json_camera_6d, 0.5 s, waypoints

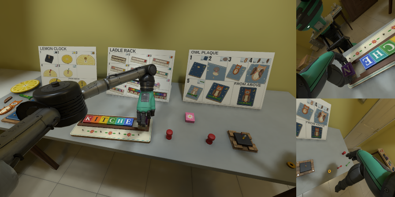R 480 47 275, 2 78 63, 84 -35 41, 96, tips 15 -12 123, 21 106 124, 4 106 125, -13 107 122, -28 104 102. L -21 96 569, 4 77 63, 12 -63 76, 40, tips 15 -20 124, 24 -74 125, 7 -74 125, -10 -42 56, -22 -41 51. Base. Head 11 32. Camera 494, -3 -77 -63
{"right": {"position": [0.480, 0.047, 0.275], "rotation": [-0.539, -0.519, 0.664, 0.842, -0.355, 0.406], "gripper": 0.096, "thumb": [0.015, -0.012, 0.123], "index": [0.021, 0.106, 0.124], "middle": [0.004, 0.106, 0.125], "ring": [-0.013, 0.107, 0.122], "little": [-0.028, 0.104, 0.102]}, "left": {"position": [-0.021, 0.096, 0.569], "rotation": [-0.992, -0.042, 0.120, 0.120, -0.633, 0.765], "gripper": 0.040, "thumb": [0.015, -0.020, 0.124], "index": [0.024, -0.074, 0.125], "middle": [0.007, -0.074, 0.125], "ring": [-0.010, -0.042, 0.056], "little": [-0.022, -0.041, 0.051]}, "base": [0.000, 0.000, 0.000], "head": [0.199, 0.551]}

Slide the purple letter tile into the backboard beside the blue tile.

{"right": {"position": [0.480, 0.047, 0.275], "rotation": [-0.539, -0.519, 0.664, 0.842, -0.355, 0.406], "gripper": 0.096, "thumb": [0.015, -0.012, 0.123], "index": [0.021, 0.106, 0.124], "middle": [0.004, 0.106, 0.125], "ring": [-0.013, 0.107, 0.122], "little": [-0.028, 0.104, 0.102]}, "left": {"position": [-0.022, 0.103, 0.578], "rotation": [-0.988, -0.020, 0.153, 0.131, -0.630, 0.766], "gripper": 0.025, "thumb": [0.017, -0.031, 0.122], "index": [0.023, -0.070, 0.125], "middle": [0.007, -0.069, 0.124], "ring": [-0.010, -0.043, 0.055], "little": [-0.022, -0.042, 0.051]}, "base": [0.000, 0.000, 0.000], "head": [0.201, 0.549]}
